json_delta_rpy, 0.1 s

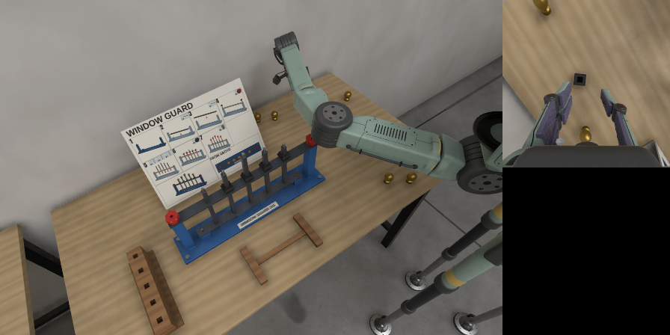R 823 -45 95, -18 -19 -96, -73 69 0, 50. Base. Camera 233 650 874, 50 -34 -80, -66 -75 -9

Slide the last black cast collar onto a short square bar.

{"arm": {"position": {"x": 1.6, "y": -5.8, "z": -7.0}, "rotation": {"roll": 0.1, "pitch": -0.5, "yaw": -2.3}}}
